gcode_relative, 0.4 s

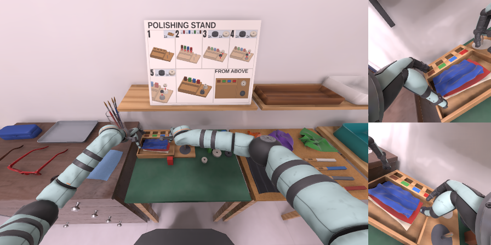R 574 82 96, 5 38 -93, 100 -1 5, 10, tips 13 23 104, 13 55 105, 5 36 62. L 567 235 97, 5 -30 -95, -100 -2 -5, 81, tips 12 10 103, 17 -89 104, 3 -86 106. Base. Head 0 37. Camera 142 1 642, 72 0 -70, 0 -100 0

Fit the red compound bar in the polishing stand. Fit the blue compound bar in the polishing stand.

T1 G91 G1 X0.0 Y0.0 Z0.0 A0.0 B0.0 C0.0 S35.1
T1 M100 (thumb) 0.2 -19.5 1.9
T1 M100 (index) 1.1 21.7 1.2
T1 M100 (middle) -1.9 12.0 29.4
T2 M100 (middle) -0.3 0.0 -0.9
